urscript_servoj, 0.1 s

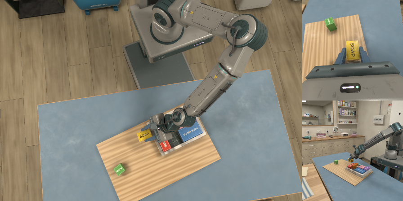R joints -29 52 -60 114 2 21 -104, 502 -278 96, -1 -69 -72, -100 1 0, 38. Torso joints 489. Base. Camera 564 -270 1105, -19 7 -98, 36 93 -1
servoj([-0.5058, 0.9153, -1.0480, 1.9902, 0.0375, 0.3743, -1.8182])
rq_move(166)
set_torso([0.489])
set_base([0.000, 0.000, 0.0000])

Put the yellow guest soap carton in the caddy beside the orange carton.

servoj([-0.6115, 0.9199, -1.0809, 1.9421, 0.0651, 0.4691, -1.8126])
rq_move(174)
set_torso([0.490])
